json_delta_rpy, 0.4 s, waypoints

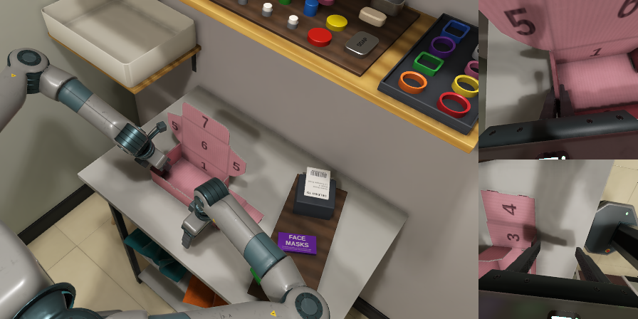R 501 -120 54, 0 21 -98, -100 0 0, 90. L 628 142 25, 42 1 -91, 0 -100 -1, 8. Base. Camera 88 -530 1142, 51 35 -78, 62 -78 6

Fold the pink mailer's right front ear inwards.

{"right": {"position": {"x": 54.4, "y": 33.7, "z": -9.3}, "rotation": {"roll": 3.4, "pitch": -0.8, "yaw": 0.3}, "grip": 0.59}, "left": {"position": {"x": 0.0, "y": 1.4, "z": -3.4}, "rotation": {"roll": 1.7, "pitch": 0.2, "yaw": -0.3}, "grip": 0.00}, "base": {"forward": 0.1, "left": -0.2, "turn_left": -0.1}}
